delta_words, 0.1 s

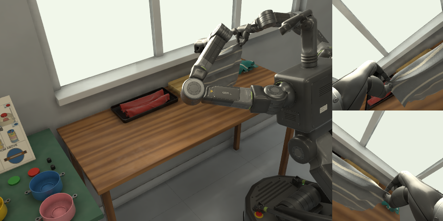R 357 657 1609, -14 97 20, -54 -24 80, 0, tips 16 39 123, 16 54 124, 6 45 63, -10 43 56, -22 42 51. L 144 656 1465, -14 97 20, 54 24 -80, 0, tips 16 -38 123, 16 -54 124, 7 -45 63, -10 -43 56, -22 -42 51. Base. Camera 937, -3 55 83, 100 6 0

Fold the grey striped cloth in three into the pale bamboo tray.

R right 0t500508497i501493497m500500500r500500500l501499500 L right 0t500491497i501510496m500500500r500500500l501501501 B500500500
